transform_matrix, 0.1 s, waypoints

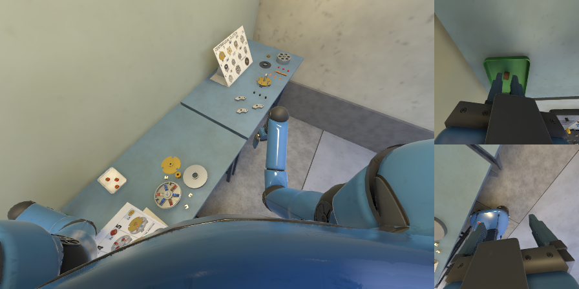R 475 -323 179, 0 0 -100, 0 -100 0, 94. L 274 731 44, -11 23 -97, -91 -42 0, 21. Base. Camera 97 -11 895, 50 -8 -86, -17 -99 0
right matrix: 1.000 0.000 0.002 0.475 0.000 -1.000 -0.001 -0.323 0.002 0.001 -1.000 0.179; gripper: 0.094
left matrix: 0.408 -0.906 -0.108 0.274 -0.876 -0.422 0.232 0.731 -0.256 0.000 -0.967 0.044; gripper: 0.021
base: 0.000 0.000 0.000

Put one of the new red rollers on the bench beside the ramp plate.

right matrix: 1.000 0.000 0.003 0.475 0.000 -1.000 -0.001 -0.324 0.003 0.001 -1.000 0.179
left matrix: 0.382 -0.923 -0.049 0.319 -0.916 -0.385 0.112 0.681 -0.122 0.002 -0.993 0.061; gripper: 0.028
